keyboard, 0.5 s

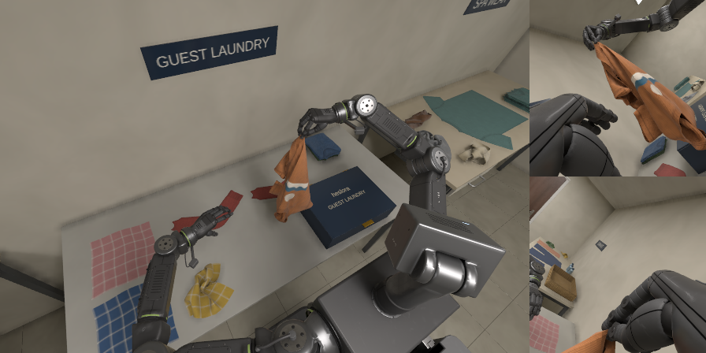R 146 505 594, -56 82 -11, -80 -58 -15, 0, tips 11 38 103, 18 40 105, 3 41 106, -11 38 102, -23 39 92. L -113 774 416, 51 71 48, -52 70 -49, 81, tips 13 10 103, 18 -89 104, 3 -90 105, -11 -90 102, -24 -88 86. Base. Camera 1116, 4 77 64, 100 -5 0

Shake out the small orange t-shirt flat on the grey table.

R> d1 r1
